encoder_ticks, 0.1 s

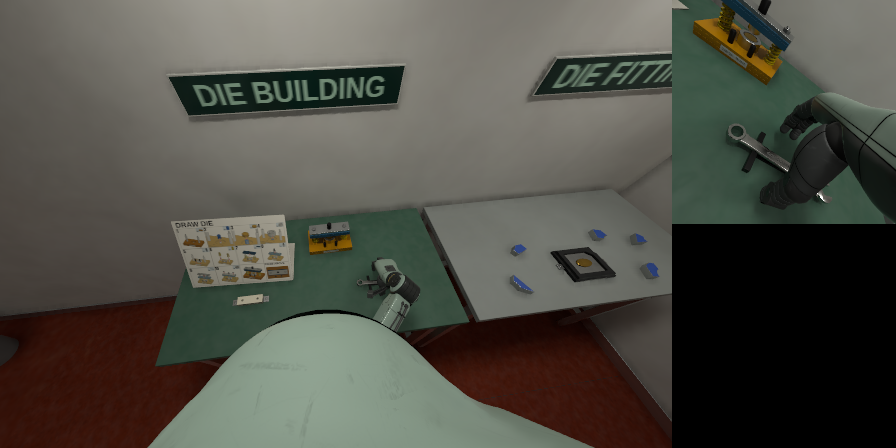R joints 43 -3 102 27 -69 -44, 475 -225 38, 4 0 -100, 100 -3 4, 87, tips 19 2 149, 31 109 150, 8 109 150, -13 48 80. Torso joints 795. Base. Head -6 52. Camera 105 -7 918, 61 -6 -79, -10 -99 0
2532,2009,3204,2352,1267,1544,87,19,2,149,31,109,150,8,109,150,-13,48,80,795,0,0,2048,1982,2640

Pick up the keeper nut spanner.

2532,2008,3182,2356,1289,1532,68,19,13,149,31,98,150,8,98,150,-13,48,80,795,0,0,2048,1982,2640
